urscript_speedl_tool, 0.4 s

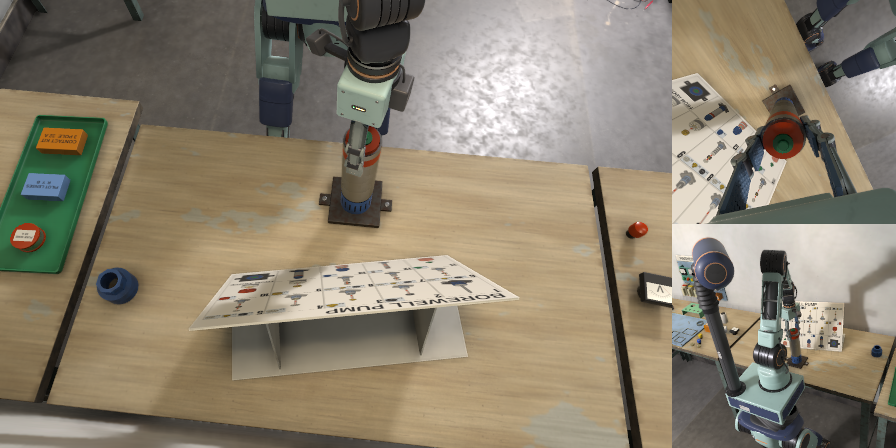R 48 584 386, -1 100 0, 35 0 94, 58. Base. Camera 784, 1 92 40, 100 -1 0

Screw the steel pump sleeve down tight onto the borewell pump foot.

speedl(in_tool([0.000, 0.000, 0.002, 0.00, 0.00, -0.02]), a=5)
rq_move(123)
set_base([0.000, 0.000, 0.000])
